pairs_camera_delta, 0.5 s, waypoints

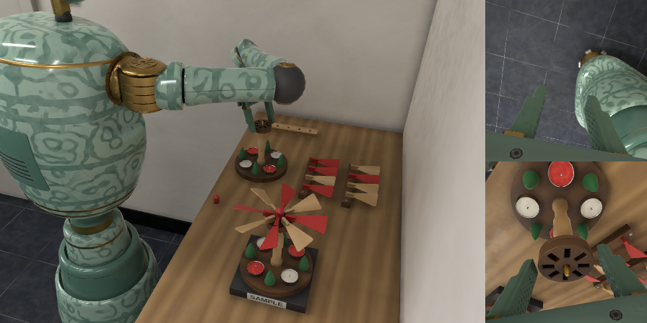R 58 -114 1304, 23 91 35, 75 -39 54, 68. L -696 -62 1506, 0 81 59, 97 15 -20, 44. Base. Camera 1631, 0 -81 -59

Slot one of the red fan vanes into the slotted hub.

R: position x=+7 y=-21 z=-16 rotation rx=-0.5 ry=+0.3 rz=-0.4 grip=-1 | L: position x=+0 y=-1 z=-1 rotation rx=+0.2 ry=+0.0 rz=-0.1 | base forward=+0 left=+0 turn_left=+0.0
